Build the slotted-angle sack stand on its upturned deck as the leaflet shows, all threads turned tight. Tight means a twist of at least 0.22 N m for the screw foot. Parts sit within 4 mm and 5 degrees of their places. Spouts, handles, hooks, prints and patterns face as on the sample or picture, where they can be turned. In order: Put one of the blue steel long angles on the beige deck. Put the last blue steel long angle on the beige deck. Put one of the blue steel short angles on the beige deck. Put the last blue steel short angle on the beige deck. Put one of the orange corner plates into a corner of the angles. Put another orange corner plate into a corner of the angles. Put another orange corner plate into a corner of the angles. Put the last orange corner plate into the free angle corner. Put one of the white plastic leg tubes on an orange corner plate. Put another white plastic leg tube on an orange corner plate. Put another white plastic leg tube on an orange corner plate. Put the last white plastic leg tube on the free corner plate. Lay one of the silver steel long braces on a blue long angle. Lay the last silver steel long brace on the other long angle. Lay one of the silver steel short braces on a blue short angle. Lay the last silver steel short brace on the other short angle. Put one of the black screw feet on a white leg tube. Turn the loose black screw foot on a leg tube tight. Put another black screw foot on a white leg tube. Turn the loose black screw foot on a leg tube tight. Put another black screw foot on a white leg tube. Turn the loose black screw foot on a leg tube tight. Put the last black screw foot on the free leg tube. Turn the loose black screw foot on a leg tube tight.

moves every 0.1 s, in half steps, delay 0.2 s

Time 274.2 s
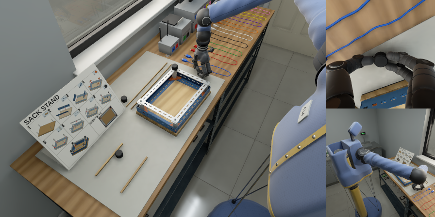C550 R553745522503600496545495411028t500473658i515523660m485523660e646609523

hold
Rt500510496i500491496m500490496
Rt500511496i500490496
R502494498m500489496
R502482496t500511495
R500466496500498500500t500512495i500489495m500489495
R501444490500490500500
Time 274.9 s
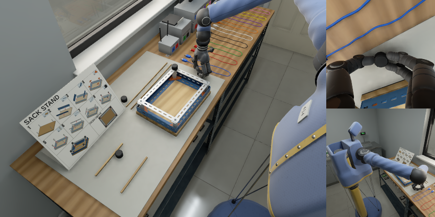C550 R552745522503600496545495411026t500474658i515523660m485523660e646609523

R501430482500476502500m500488495
R502430470500454502500t500513494i500488494m500488494
R504440460502434502500t500514494m500487494
R501452456502422502500
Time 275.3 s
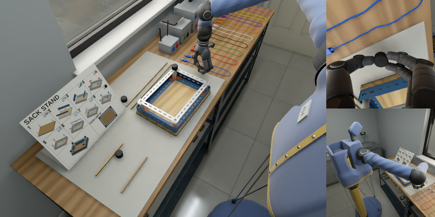C550 R552737521503600496550495414026t500474658i515523660m485523660e651608522

R503464452500418500500e504492500
R503474450500416500500e500492500
R503478450502416502500e504496500
R503480452502416502500e502500500
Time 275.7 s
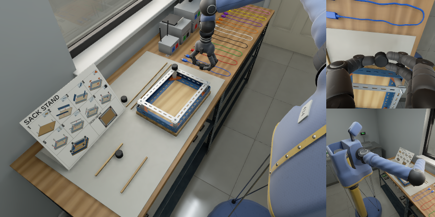C550 R553725513502600498586498449026t500475658i515523660m485523660e654607522

R503480452502416500500e498498498
R503482450502416498500e494496502
R503480450502416498500e496496502
R503480450500416498500e496496502
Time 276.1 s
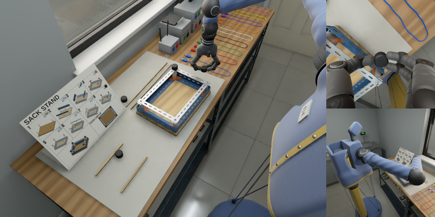C550 R553721503501600501599499511026t500475658i515523660m485523660e654606522

R503480450500416498500
R503480450502416498500
R503482452502416498500
R503484456502422496500
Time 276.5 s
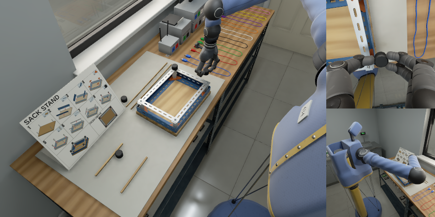C550 R554717493501600503573497568026t500475658i515523660m485523660e652604522

R502484460502432496500
R504492466502446498500e494494500
R504500474500458498500
R501508484500476498500
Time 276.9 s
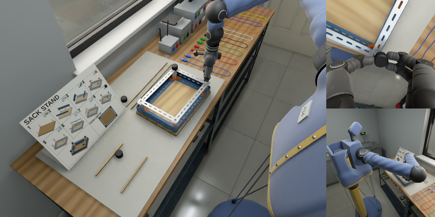C550 R555713482500600506514494599026t500475658i515523660m485523660e648604523

R500514492500490498500
hold
R502500496
hold
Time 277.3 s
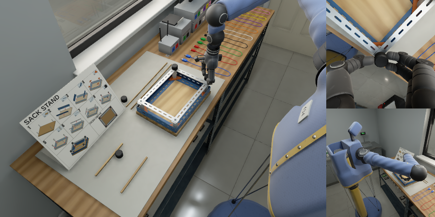C550 R555715479500600506493494600026t500475658i515523660m485523660e645603523

hold
hold
hold
hold
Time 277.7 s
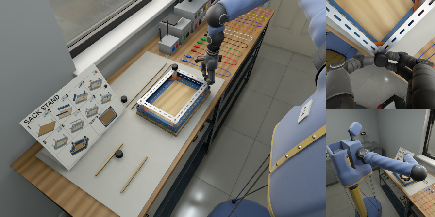C550 R555716479500600506493494600026t500475658i515523660m485523660e645603523

hold
R502498498
R502502498
R500504498
R500504496t500513494i500487493
R500504496
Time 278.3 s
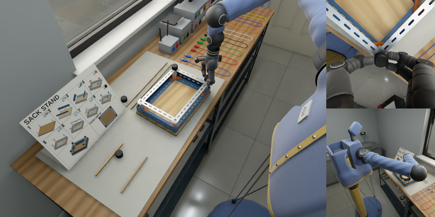C550 R555716479500600506493494600026t500475658i515523660m485523660e645603523

R500504496
R502504498
R502504498
R500504496500500502500
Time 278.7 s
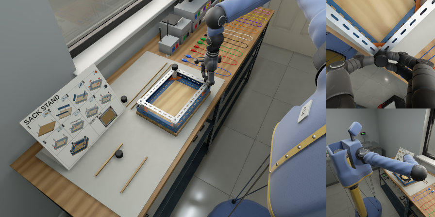C550 R555718479500600506493494600026t500475658i515522660m485523660e645604523

R500506496
R502508498
hold
hold
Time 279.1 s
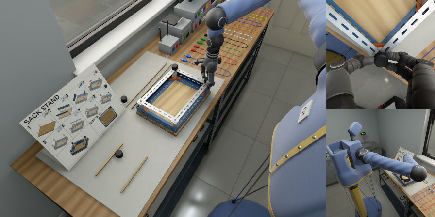C550 R555720479500600506493494600026t500474658i515522660m485523660e645604523

hold
R502498498
R502500498
R502496498
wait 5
R502496498498532500500
R502496498498564500500t500512495i500489494m500488494
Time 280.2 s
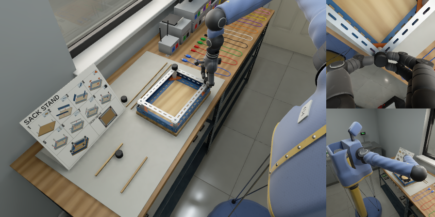C550 R555720479500600506493494600026t500474658i515522660m485523660e645605523

R502498498498584502500t500511496m500489495
R502498498496594502500t500510496i500490495m500490495
R502498498496598504500i500491495
R502498498498598504500t500510496
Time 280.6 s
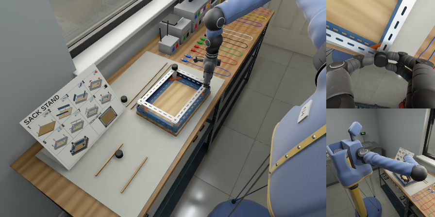C550 R555720479501600505533495594026t500474658i515522660m485522660e644605523

R502498496498598504500m500491496
R502498496498598504500
R500498496498598504500
R500498496500596504500
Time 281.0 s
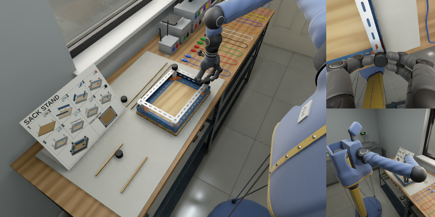C550 R555720479502600501588498548026t500473659i515522660m485522660e646606523

R500498496500594502500
R500498496500592502500
R500498496502592502500
R500498496502594502500
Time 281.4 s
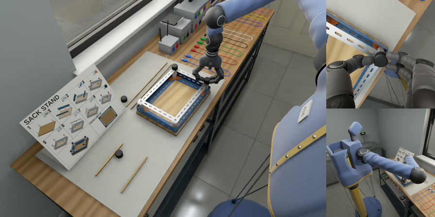C550 R555720479501600500597499477027t500473659i515522660m485522660e648607523

R500498496500594502500
R500498496500592502500
R498498498502592502500
R498498498502594500500
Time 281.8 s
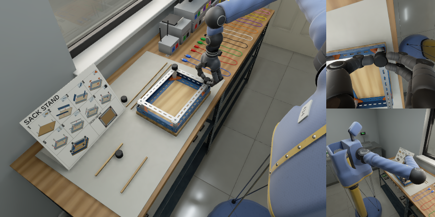C550 R555720479500600500559500419027t500473659i515522659m485522660e648608522

R500498498500594500500
R498498498502592502500
R500498498502592500500
R500498498500594500500
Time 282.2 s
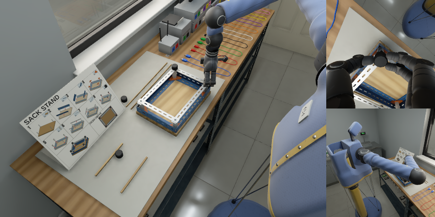C550 R555720479500600499492500400027t500473659i515522659m485523660e649609522

R500498498502594500500
R500498498502594500500
R500498498500592500500t500511494i500491496
R500498500500592500500
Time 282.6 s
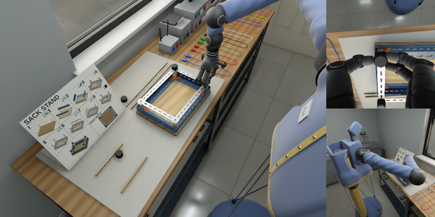C550 R555720479500600500429500430027t500473659i515522659m485522660e649610522

R500498500502594500500
R500498498502594500500
R500498500500592500500t500511495i500492497
R502498500500590500500t500505498i500496499m500496499
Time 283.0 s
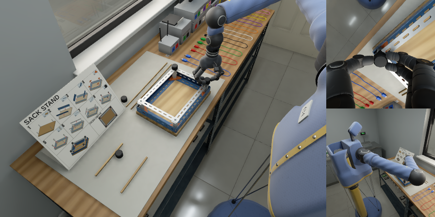C550 R555720479499600500400499493027t500473659i515522659m485522660e649611522

R502498498500584498500t500499500i500501500m500501500
R502498498500556498500t500498500i500502500m500502500
R500498500500524500500t500497500i500503500m500503500
Ri500503500m500503500e498474500
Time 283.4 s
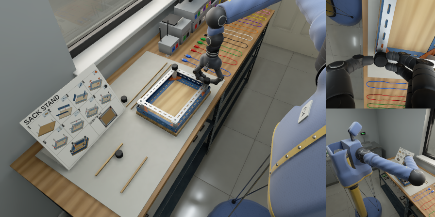C550 R555720479500600500417499556028t500473659i515522660m485523660e649611522

Rt500498500e496472500
R502496496
Rt500501500i500501500m500501500e496466502
Ri500501500m500501500
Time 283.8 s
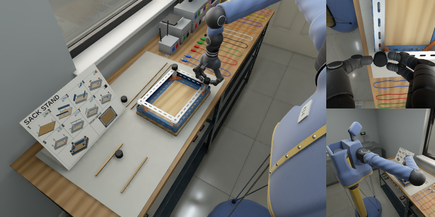C550 R555721479500600500424500565034t500469659i515525660m485526660e649610522

Ri500501500
R502498496500498500500i500501500
R502498496500476500500
R502498496500446498500e502494500
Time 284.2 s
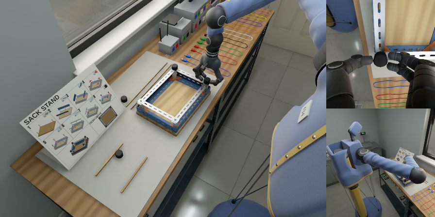C550 R555720479500600500424499565034t500470659i515527660m485527660e648607522

R502496496500424498500
R500496498500414500500
R500498498500408500500
R500496498500406500500
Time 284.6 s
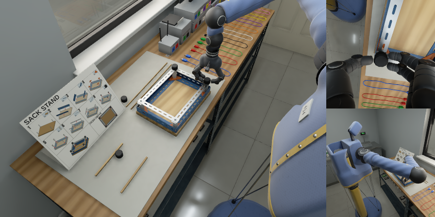C550 R555720479500600500409500542034t500470659i515527660m485527660e648606523

R500496498500408500500
R502498498500408500500
R502498498502406500500
R500496498502406500500
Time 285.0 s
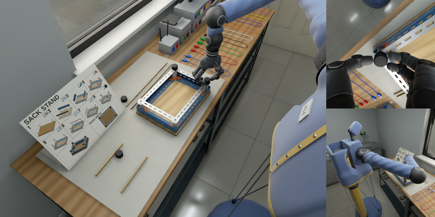C550 R555720479500600500406500466034t500470659i515527660m485527660e648607522

R500496498500408500500
R500498498500408500500
R500498498500408500500
R500496498502406500500
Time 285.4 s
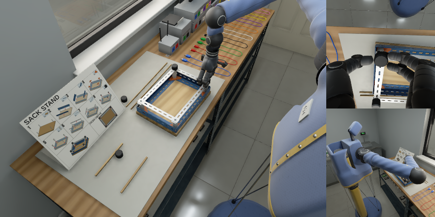C550 R555721479500600500451500413034t500470659i515527660m485527660e649607522

R500496496502406500500
R500498496500408498500
R498496496500408498500
R498496498500406500500
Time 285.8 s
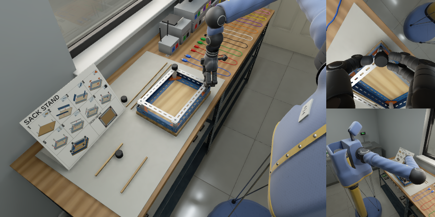C550 R555721479500600500520500402034t500470659i515527660m485527660e649608522

R500498496500408500500
R502498496500408500500
R500496496500406500500
R500496496502406500500
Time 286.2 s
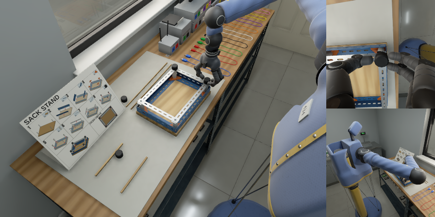C550 R554721479500600500579500438034t500470659i515527660m485527660e648609522

R500498496502408500500
R500498496500408500500
R500496496500406500500
R502496496500406500500
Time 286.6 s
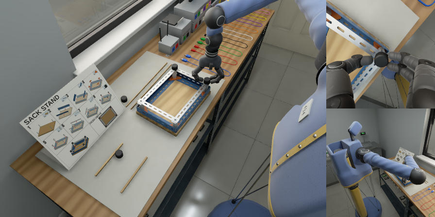C550 R554721479500600501600500505034t500470659i515527660m485527660e648609523

R502498496500408500500
R502498496500408500500
R502496496500406500500
R502496496500408500500t500506499i500495500m500495500
